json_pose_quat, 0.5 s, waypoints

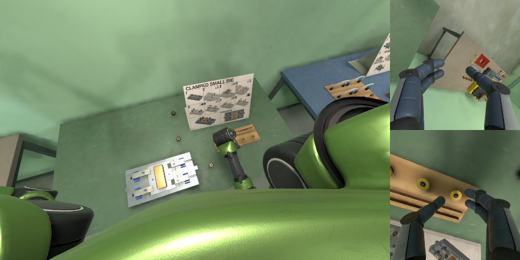R 332 -262 42, 0 0 -100, -48 87 0, 37, tips 0 -27 145, 12 26 146, -12 27 146. L 207 778 483, -11 37 -92, -54 76 37, 40, tips 0 29 146, 12 -28 147, -12 -28 147. Base. Camera 91 -13 856, 42 -11 -90, -25 -97 0
{"right": {"position": [0.332, -0.262, 0.042], "rotation": [0.000, 0.250, -0.968, 0.001], "gripper": 0.037, "thumb": [0.000, -0.027, 0.145], "index": [0.012, 0.026, 0.146], "middle": [-0.012, 0.027, 0.146]}, "left": {"position": [0.207, 0.778, 0.483], "rotation": [0.001, -0.287, 0.938, 0.195], "gripper": 0.040, "thumb": [0.000, 0.029, 0.146], "index": [0.012, -0.028, 0.147], "middle": [-0.012, -0.028, 0.147]}, "base": [0.000, 0.000, 0.000]}

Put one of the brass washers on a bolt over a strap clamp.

{"right": {"position": [0.332, -0.262, 0.024], "rotation": [0.003, 0.251, -0.968, 0.003], "gripper": 0.029, "thumb": [0.000, -0.024, 0.145], "index": [0.012, 0.021, 0.147], "middle": [-0.012, 0.023, 0.147]}, "left": {"position": [0.208, 0.778, 0.484], "rotation": [0.002, -0.283, 0.939, 0.195]}}
